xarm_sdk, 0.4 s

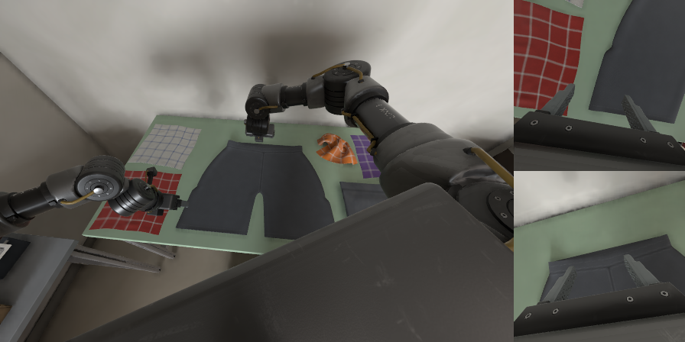R 657 -265 937, 50 -28 -82, -48 -88 1, 87. L 479 153 914, 30 -16 -94, -48 -88 0, 86. Base. Head -22 56. Camera 116 -27 1517, 52 -21 -83, -37 -93 0
right.set_servo_cartesian([656.6, -265.1, 936.5, 179.6, -34.8, -28.2])
right.set_gripper_position(668)
left.set_servo_cartesian([478.9, 153.1, 914.3, -179.9, -20.2, -28.5])
left.set_gripper_position(665)
base.move(0.0, 0.0, 0.0)
head.move(-21.9, 55.9)

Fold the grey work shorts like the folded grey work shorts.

right.set_servo_cartesian([698.9, -211.6, 912.7, 180.1, -35.2, -28.1])
right.set_gripper_position(544)
left.set_servo_cartesian([470.4, 147.7, 900.4, -179.9, -20.2, -28.3])
left.set_gripper_position(549)
